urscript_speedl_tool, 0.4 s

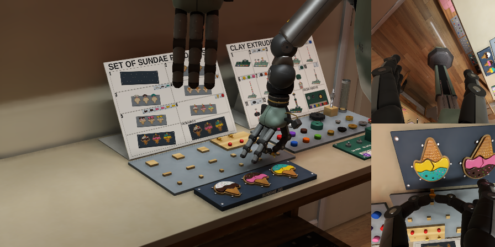R 275 711 1643, -3 100 -3, -80 -5 -60, 6, tips 0 -13 129, 23 91 138, 0 10 130, -23 91 138. L 24 258 934, 0 100 0, 4 0 100, 126, tips 0 76 145, 23 -74 147, 0 -74 147, -23 -74 147. Base. Camera 765, 1 36 93, 100 -4 0

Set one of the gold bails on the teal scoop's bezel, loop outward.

speedl(in_tool([0.041, 0.013, 0.025, 0.01, -0.01, -0.02]), a=5) # right
rq_move(255) # right
set_thumb([0.000, 0.000, 0.000]) # right
set_index([0.000, 0.000, 0.000]) # right
set_middle([0.000, 0.000, 0.000]) # right
set_ring([0.000, 0.000, 0.000]) # right
speedl(in_tool([0.001, 0.000, 0.000, 0.00, 0.00, 0.00]), a=5) # left
rq_move(0) # left
set_thumb([0.000, 0.000, 0.000]) # left
set_index([0.000, 0.000, 0.000]) # left
set_middle([0.000, 0.000, 0.000]) # left
set_ring([0.000, 0.000, 0.000]) # left
set_base([0.000, 0.000, 0.000])
